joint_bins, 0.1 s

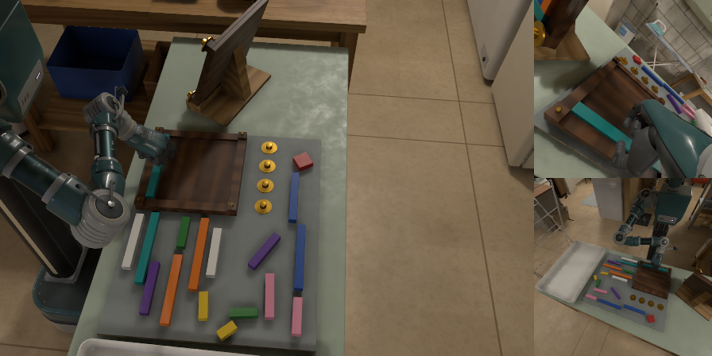R joints 58 21 -102 127 18 -101 103, 346 53 49, -2 -3 -100, 100 4 -2, 14, tips 17 26 106, 18 67 108, 6 43 74, -10 40 66, -21 39 59. Torso joints 731. Base. Camera 740 -774 1144, -6 59 -81, 99 10 -1

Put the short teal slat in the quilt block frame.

134 136 127 133 136 127 124 36 128 128 128 128 128 128 128 128 128 128 128 128 128 128 128 128 128 128 128
